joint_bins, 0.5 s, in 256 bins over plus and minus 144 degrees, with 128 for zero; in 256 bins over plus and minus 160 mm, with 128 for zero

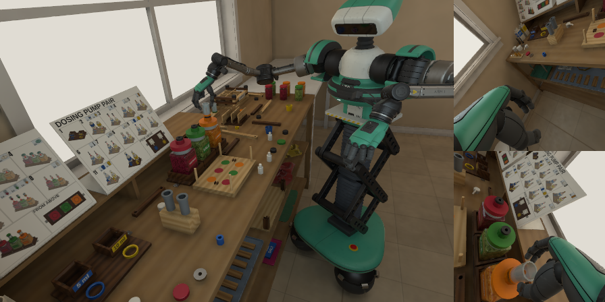R joints 65 55 -35 82 52 -84 20, 598 -414 244, -2 -3 -100, 98 -17 -2, 44, tips 15 16 124, 24 76 125, 6 76 125, -10 41 61, -22 40 56. L joints 114 84 -105 122 71 -64 42, 464 315 206, -1 0 -100, -100 1 1, 38, tips 15 -20 125, 24 -73 125, 7 -73 126, -10 -40 66, -21 -39 60. Torso joints 309. Base. Camera 1125 722 670, -42 -77 -48, -85 52 -10

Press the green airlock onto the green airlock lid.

129 134 129 129 131 126 128 155 128 123 128 128 133 128 128 133 128 128 128 130 128 128 129 128 128 128 128 128 128 128 102 128 128 128 128 128 128 128 128 128 128 128 128 128 128 128 127 128 128 128
